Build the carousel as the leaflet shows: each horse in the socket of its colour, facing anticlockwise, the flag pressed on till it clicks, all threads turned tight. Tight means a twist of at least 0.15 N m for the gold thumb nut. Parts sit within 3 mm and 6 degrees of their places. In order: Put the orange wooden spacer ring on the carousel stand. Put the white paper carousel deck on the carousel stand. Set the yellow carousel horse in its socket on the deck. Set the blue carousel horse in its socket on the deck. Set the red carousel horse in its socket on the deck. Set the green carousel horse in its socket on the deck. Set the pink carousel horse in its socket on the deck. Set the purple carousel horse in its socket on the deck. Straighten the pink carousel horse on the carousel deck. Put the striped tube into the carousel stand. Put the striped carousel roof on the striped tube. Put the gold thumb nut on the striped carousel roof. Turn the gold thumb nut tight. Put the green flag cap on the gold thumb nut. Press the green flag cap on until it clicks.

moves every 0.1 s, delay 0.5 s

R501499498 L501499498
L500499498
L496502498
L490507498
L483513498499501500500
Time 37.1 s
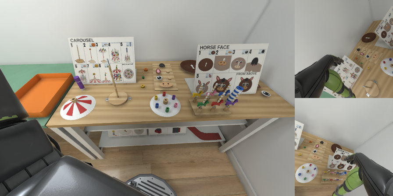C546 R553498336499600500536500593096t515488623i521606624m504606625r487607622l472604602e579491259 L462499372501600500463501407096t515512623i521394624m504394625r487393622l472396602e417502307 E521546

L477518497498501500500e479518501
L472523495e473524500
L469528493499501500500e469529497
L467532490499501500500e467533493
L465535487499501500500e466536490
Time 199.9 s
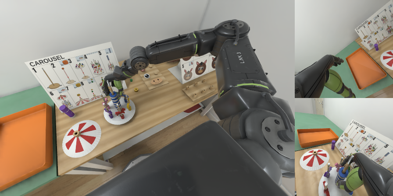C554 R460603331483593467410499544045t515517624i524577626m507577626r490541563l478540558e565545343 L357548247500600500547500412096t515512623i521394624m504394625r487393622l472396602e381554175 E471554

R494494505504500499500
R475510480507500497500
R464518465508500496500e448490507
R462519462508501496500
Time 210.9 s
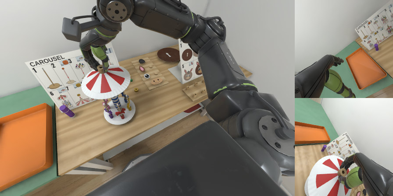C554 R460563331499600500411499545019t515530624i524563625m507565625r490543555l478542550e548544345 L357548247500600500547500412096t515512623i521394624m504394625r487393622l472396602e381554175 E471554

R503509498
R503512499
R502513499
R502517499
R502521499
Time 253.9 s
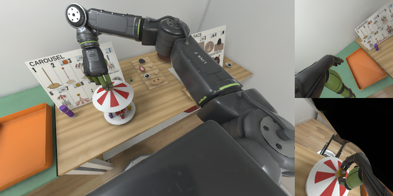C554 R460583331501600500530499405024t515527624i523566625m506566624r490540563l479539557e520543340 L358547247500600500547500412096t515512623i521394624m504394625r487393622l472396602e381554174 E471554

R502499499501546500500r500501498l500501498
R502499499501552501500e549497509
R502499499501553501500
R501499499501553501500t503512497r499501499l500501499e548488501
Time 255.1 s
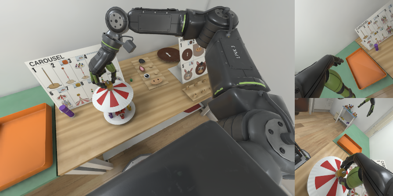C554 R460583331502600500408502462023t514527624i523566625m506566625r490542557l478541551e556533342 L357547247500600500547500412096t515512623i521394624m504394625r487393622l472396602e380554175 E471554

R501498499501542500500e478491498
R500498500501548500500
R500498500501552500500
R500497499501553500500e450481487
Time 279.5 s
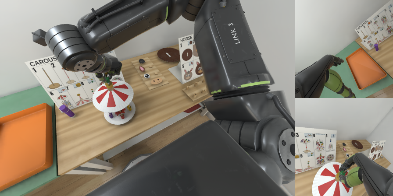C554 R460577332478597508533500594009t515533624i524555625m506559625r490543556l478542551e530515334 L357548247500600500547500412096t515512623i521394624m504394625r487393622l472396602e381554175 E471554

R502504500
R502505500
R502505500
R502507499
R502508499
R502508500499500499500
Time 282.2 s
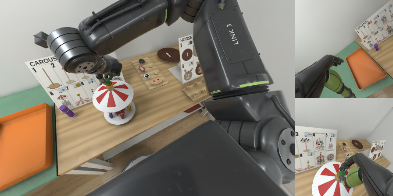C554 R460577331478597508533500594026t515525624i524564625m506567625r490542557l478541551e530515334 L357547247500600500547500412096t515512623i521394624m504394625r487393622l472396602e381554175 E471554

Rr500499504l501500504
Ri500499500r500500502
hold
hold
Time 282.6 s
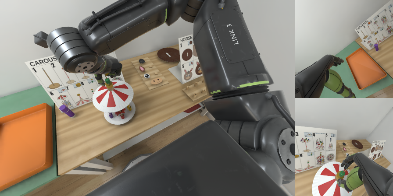C554 R460578332478597507533500594037t515521624i524573626m506572626r490540563l479539557e530515334 L357548247500600500547500412096t515512623i521394624m504394625r487393622l472396602e381554175 E471554

R501494500
R501486500
R502476501
R502466502e506484492
R504473511500495499500
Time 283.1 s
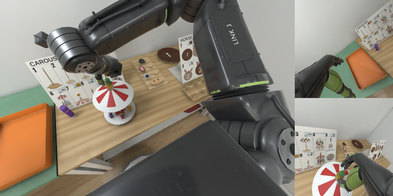C554 R460578332478597507533500594037t515521624i524572626m506572626r490540566l479539560e530515334 L357548247500600500547500412096t515512623i521394624m504394625r487393622l472396602e381554175 E471554

R508494526500487497500
R512512540500481496500
R513518545500479497500
R515525549500479496500t499511500
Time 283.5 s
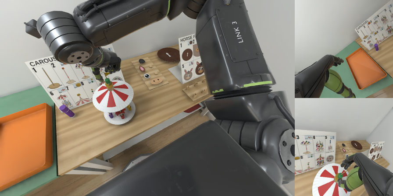C554 R460568332478597507533500594037t515521624i524572626m506572626r490540566l479539560e532511332 L357548247500600500547500412096t515512623i521394624m504394625r487393622l472396602e381554175 E471554

R517532553501480494500t493527500
R518535558503481493500t489541500e526524508
R511524549502480496500t497513498e520517504
R508515535502483497500t499499500
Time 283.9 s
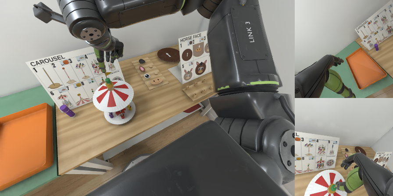C554 R463568348480598500504501600063t525494624i524572626m506572626r490540566l479539560e545516338 L358548247500600500547500412096t515512623i521394624m504394625r487393622l472396602e381554177 E471554

R506509521501488498500t499495501
R505504510501493499500
R503502505501497500500
hold
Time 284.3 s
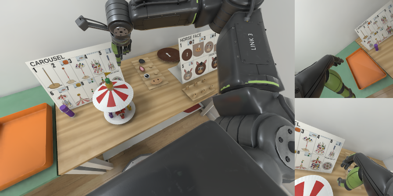C554 R469580367488599495476502597031t515526624i524572626m506572626r490540566l479539560e557526339 L357548247500600499547500412096t515512623i521394624m504394625r487393622l472396602e380553173 E471554

hold
hold
hold
hold
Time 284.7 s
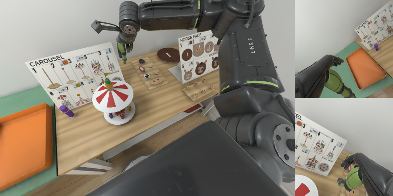C554 R470582373490599495467501594035t514522624i524572626m506572626r490540566l479539560e560530341 L357548247500600500547500412096t515512623i521394624m504394625r487393622l472396602e381554175 E471554

hold
hold
hold
hold
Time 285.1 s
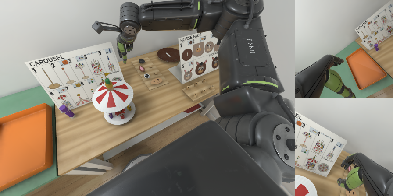C554 R471582373490599495467501594035t514522624i524572626m506572626r490540566l479539560e560530340 L357548247500600500547500412096t515512623i521394624m504394625r487393622l472396602e381554174 E471554

hold
hold
hold
hold
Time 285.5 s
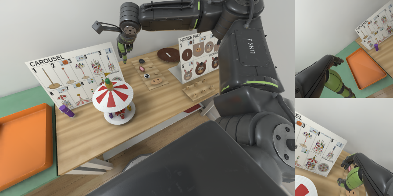C554 R471582373490599495467501594035t514522624i524572626m506572626r490540566l479539560e560530341 L357548247500600500547500412096t515512623i521394624m504394625r487393622l472396602e381554174 E471554

hold
hold
hold
hold
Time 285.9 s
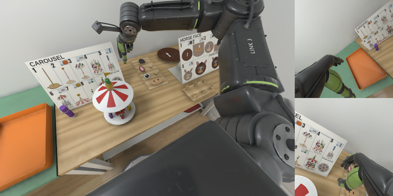C554 R471582373490599495467501594035t515522624i524572626m506572626r490540566l479539560e560530341 L357548247500600500547500412096t515512623i521394624m504394625r487393622l472396602e381554174 E471554

hold
hold
hold
hold
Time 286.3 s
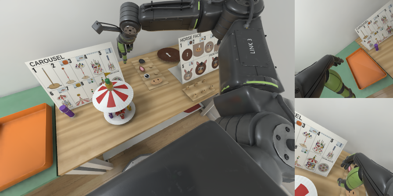C554 R471582373490599495467501594035t514522624i524572626m506572626r490540566l479539560e560530341 L357548247500600500547500412096t515512623i521394624m504394625r487393622l472396602e381554175 E471554

done
